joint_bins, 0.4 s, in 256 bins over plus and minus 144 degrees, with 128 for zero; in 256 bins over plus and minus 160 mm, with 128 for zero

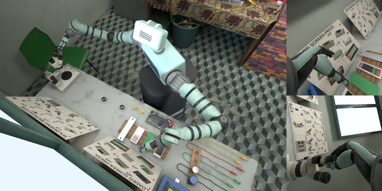R joints 43 56 24 73 119 -78 -59, 635 -471 283, 79 11 -60, 32 76 56, 24, tips 12 23 106, 18 59 107, 3 60 107. L joints -28 80 56 119 117 -76 49, 404 435 229, 5 -31 -95, -99 -10 -2, 81, tips 13 10 103, 18 -89 104, 3 -90 105. Torso joints 169. Base. Camera 467 606 1159, -18 -43 -89, -88 47 -5

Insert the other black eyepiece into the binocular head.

128 128 128 128 127 128 128 30 128 128 128 128 128 128 128 128 128 128 128 128 128 128 128 128 255 128 128 128 128 128 128 128 128 128 128 128 128 128
